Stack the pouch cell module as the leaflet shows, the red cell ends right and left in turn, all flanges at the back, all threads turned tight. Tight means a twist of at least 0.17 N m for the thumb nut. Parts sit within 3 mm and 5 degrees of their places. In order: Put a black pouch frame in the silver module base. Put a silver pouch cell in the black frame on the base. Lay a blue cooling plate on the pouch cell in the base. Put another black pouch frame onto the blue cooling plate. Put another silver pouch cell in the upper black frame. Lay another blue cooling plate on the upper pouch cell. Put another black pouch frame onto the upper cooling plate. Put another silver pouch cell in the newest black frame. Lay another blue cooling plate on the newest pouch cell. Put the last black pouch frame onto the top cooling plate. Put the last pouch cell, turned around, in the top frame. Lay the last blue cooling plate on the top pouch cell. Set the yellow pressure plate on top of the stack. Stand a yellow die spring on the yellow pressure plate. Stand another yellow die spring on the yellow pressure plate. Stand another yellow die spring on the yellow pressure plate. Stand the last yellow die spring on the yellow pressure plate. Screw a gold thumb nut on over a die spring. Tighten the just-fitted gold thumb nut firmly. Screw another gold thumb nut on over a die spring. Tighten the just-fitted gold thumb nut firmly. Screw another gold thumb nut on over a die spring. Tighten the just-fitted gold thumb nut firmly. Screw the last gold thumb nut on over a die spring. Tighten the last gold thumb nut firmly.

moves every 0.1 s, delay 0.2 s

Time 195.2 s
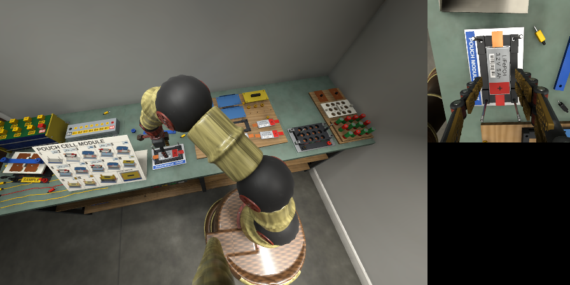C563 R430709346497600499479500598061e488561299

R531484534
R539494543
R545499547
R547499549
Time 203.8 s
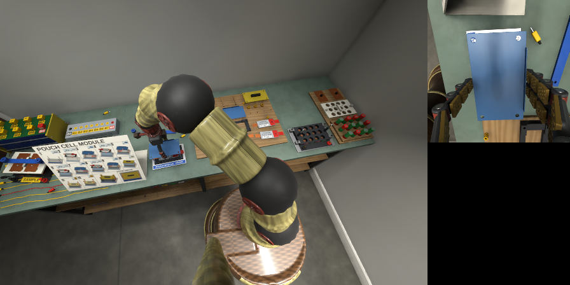C563 R429709346500600500479500598093e486563299

hold
R501500500
R502502500
R502504500
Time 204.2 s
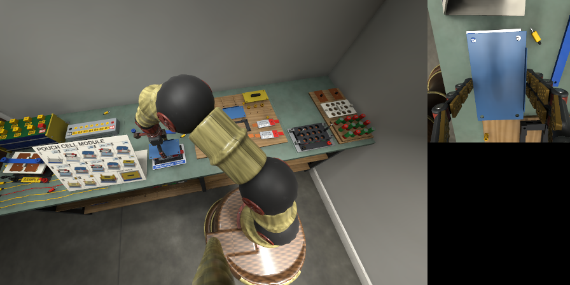C563 R429709346500600500479500598093e486563300

R501504499
R501504499
R501503499
hold
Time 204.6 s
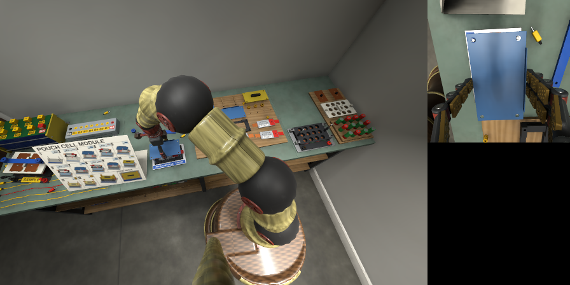C563 R429711346500600500479500598093e485565300

hold
hold
hold
R501506499
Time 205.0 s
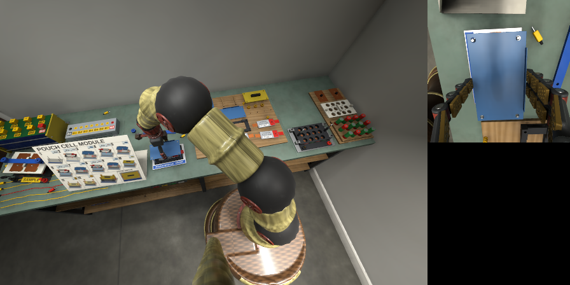C563 R429712346500600500479500598093e485565301

R501514499
R501522499
R501523500
R502522499
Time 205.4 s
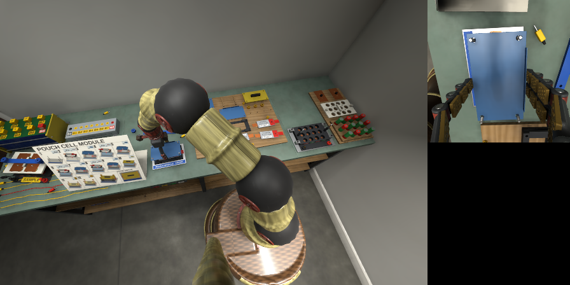C563 R429718346500600500479500598093e482569303

R501518499
R501513499
R501509499
R501505499
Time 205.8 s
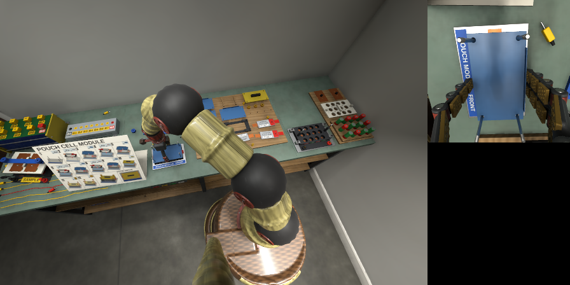C563 R429727346500600500479500598093e480574305

R501502499500500500510
R501499500500500500508
hold
hold
hold
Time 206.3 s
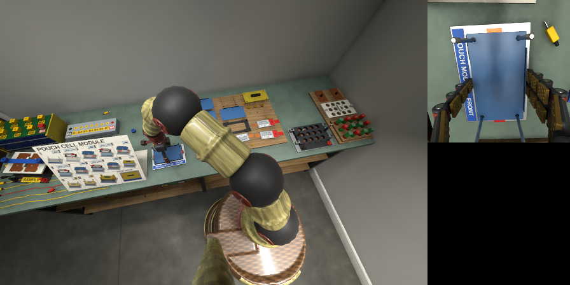C563 R429728346500600500479500598093e479576306

hold
hold
R501498499
hold
hold
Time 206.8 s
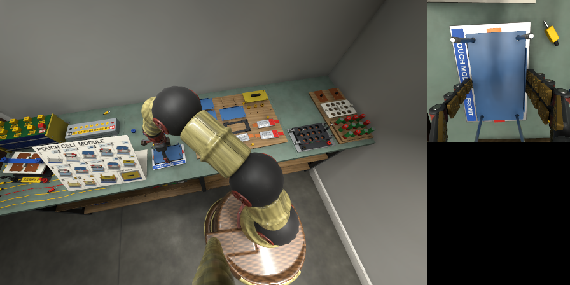C563 R429729346500600500479500598102e479576306

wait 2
R501490499
R501480499
R501466499
R502457499
